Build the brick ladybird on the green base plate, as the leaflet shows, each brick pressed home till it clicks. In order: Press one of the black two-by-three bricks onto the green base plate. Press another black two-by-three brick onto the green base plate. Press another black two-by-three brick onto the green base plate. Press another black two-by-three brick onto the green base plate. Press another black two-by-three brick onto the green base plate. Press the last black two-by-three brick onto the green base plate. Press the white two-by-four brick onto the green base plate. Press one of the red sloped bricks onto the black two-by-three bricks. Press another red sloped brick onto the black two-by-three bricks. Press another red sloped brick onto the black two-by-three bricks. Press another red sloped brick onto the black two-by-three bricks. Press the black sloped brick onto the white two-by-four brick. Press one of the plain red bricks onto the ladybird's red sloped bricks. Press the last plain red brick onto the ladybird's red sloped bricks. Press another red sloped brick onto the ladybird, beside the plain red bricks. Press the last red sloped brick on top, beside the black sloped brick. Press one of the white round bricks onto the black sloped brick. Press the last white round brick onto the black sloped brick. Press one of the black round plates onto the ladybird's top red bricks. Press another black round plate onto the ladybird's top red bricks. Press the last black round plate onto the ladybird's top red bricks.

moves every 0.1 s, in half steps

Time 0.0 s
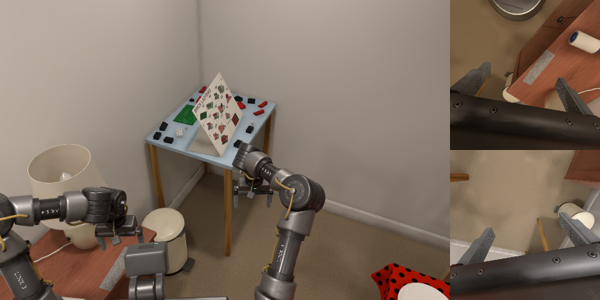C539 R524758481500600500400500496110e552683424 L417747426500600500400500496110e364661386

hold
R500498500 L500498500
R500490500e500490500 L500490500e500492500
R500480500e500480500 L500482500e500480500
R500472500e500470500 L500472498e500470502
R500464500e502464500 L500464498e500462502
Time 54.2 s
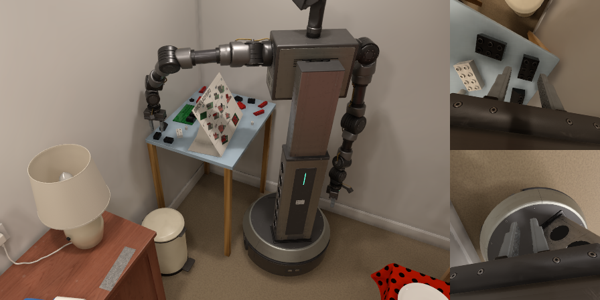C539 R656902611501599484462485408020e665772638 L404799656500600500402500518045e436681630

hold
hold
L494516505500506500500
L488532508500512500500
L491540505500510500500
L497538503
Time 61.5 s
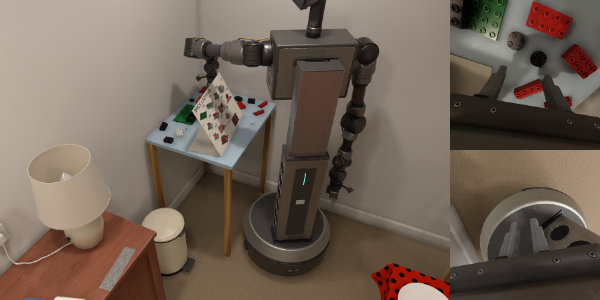C539 R656902611501599484462485408020e665772638 L478801744500600500516500599061e458697698

L634496525500410500500
L642498513500398500500
L644498508500394500500
L641498505500394500500e573534548
L639496505502394499500e581518555
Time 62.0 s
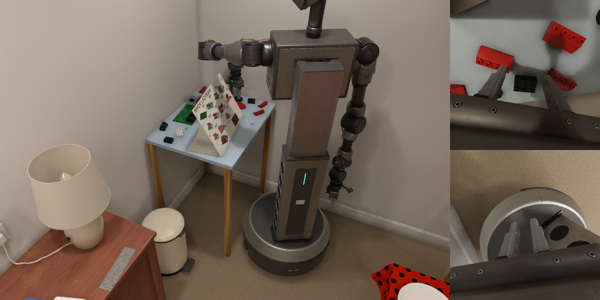C539 R656902611501599484462485408020e665772638 L514800748500600499435500576061e474706710

L629496506502402499500e582498556
L613496503500414500500e580486553
L586498503500434500500e566488541
L561498503500452500500e548496525
L533500501500474497500
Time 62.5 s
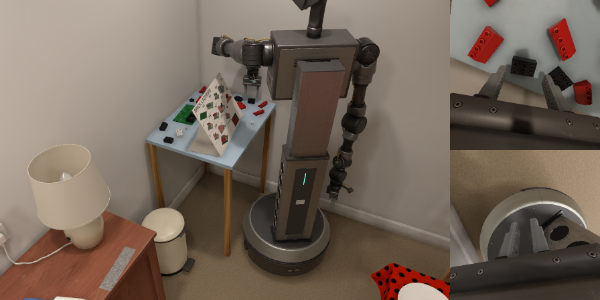C539 R656902611501599484462485409020e666773639 L541799749499600500401499516061e493705722

L510500499500490497500
L500500500500498500500
hold
hold
L496530501500502500500
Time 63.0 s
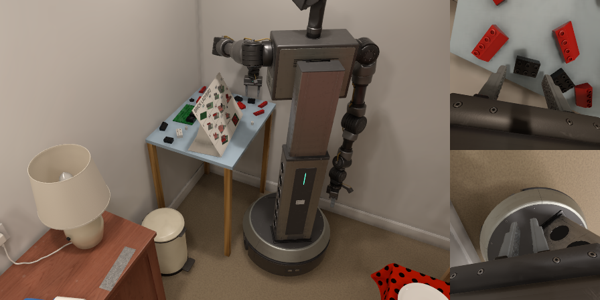C539 R656902611501599484462485408020e666773639 L541800750500600500401500514061e494706722

L493556501500504500500
L492558499
L496536501502502499475
L500516500
hold
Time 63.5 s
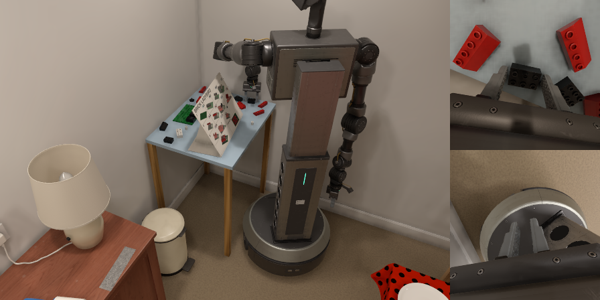C539 R656902611501599484462485408020e666773639 L540810750500600500401500516050e495712720

hold
hold
hold
L500498500
L500484500
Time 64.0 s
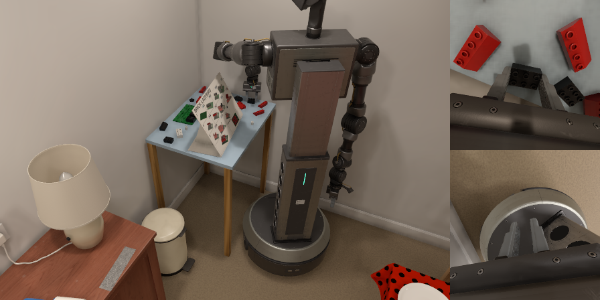C539 R656902611501599484462485408020e666773639 L540809749500600500401500516046e495712720

L494470500
L473458502
L444454506500502500500
L407468508498504501500e434460478
L379488512498504501500e427468467
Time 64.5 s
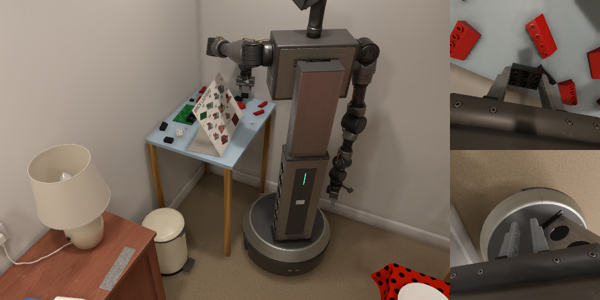C539 R656902611501599484462485408020e666773639 L526800751500600500402500518046e486705718

L363500512500504500500e425480459
L363500512500506500500e431484456
Re505502503 L363500512500506500500e441480461
L369500512500506500500
L380500510
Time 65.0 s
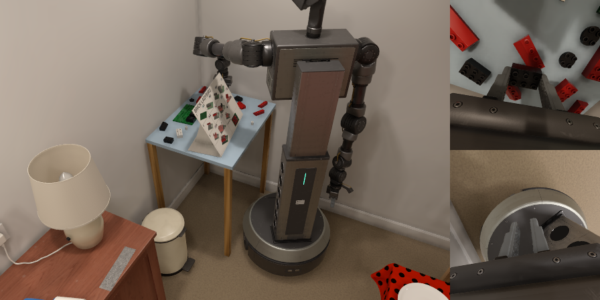C539 R656902611501599484462485408020e665772638 L491800754500600500403501522046e469700708

L389498508501504502500
L385500495501504502500
L380500479500506500500
L385500451500506500500e450484451
L397500425500506500500
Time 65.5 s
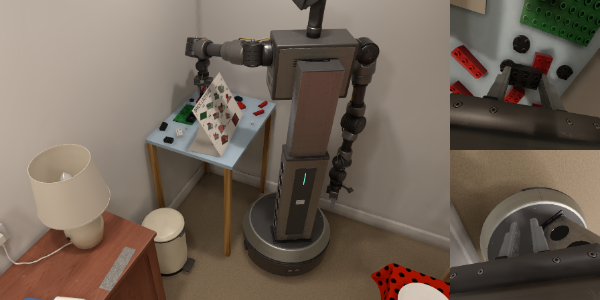C539 R656902611501599484462485408020e665772638 L465801750500600500404500526046e460697699

L408498402500506500500
L415500388500506500500
L419500387
L421500386500504500500
L422500387500506500500
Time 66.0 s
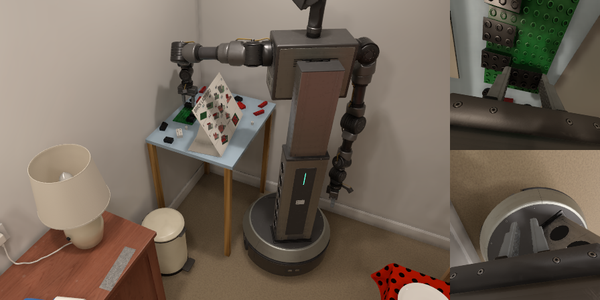C539 R656902611501599484462485408020e665772638 L441800720500600500405500531046e443693675

L425500391500506500500
L436500407
L452500431500502500500
L474500464498502501500
L491500487
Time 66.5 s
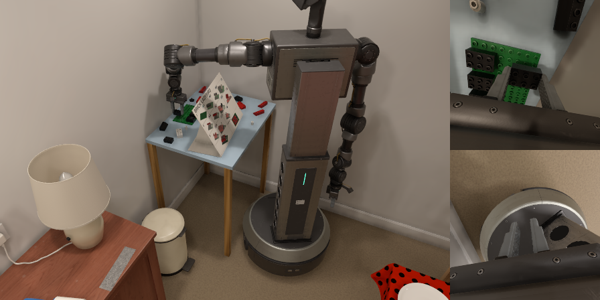C539 R656902611501599484462486408020e665772638 L428801702500600500406500534046e438690657

hold
hold
hold
L500516500502500499500
L501530502
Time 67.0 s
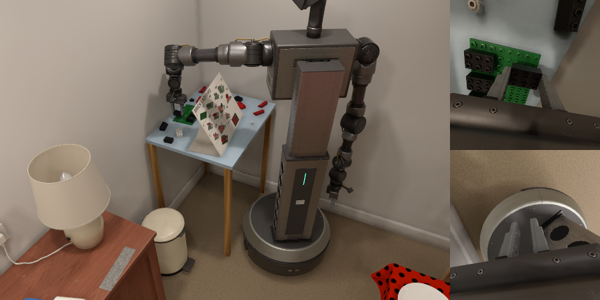C539 R656902611501599484462486408020e665772638 L428802702500600500406500534046e438690658

L501530502503500500500
L500518500
L499508498
L500502500
hold
hold
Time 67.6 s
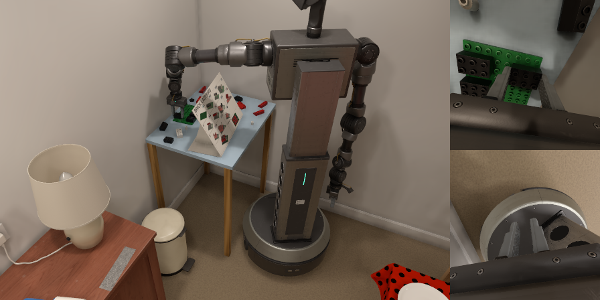C539 R656902611501599484462486408020e665772638 L428806702500600501406499534046e438692659

hold
L502504499499500498500
L502506499
L500506500
L500506500e501500507
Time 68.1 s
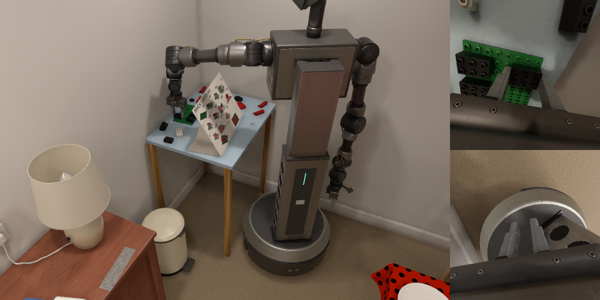C539 R656902611501599484462485408020e665772638 L428807702500600501406500534046e439693660

L500512500e503498510
Re501500502 L500516500e503506510
L500524500
L500528500
L502524499
